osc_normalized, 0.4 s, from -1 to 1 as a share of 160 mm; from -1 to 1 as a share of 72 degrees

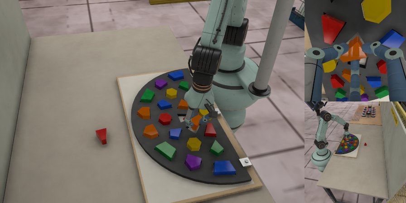R 271 352 68, -1 0 -100, 91 -42 -1, 27, tips 0 -22 146, 19 11 146, -19 10 146. Base. Camera 583 918 742, -19 -70 -69, -97 24 2

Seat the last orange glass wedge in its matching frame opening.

[0.005, -0.002, -0.035, -0.011, -0.006, 0.013, 0.82, 0.000, 0.000, 0.000, 0.000, 0.000, 0.000, 0.000, 0.000, 0.000, 0.000, 0.000, 0.000]
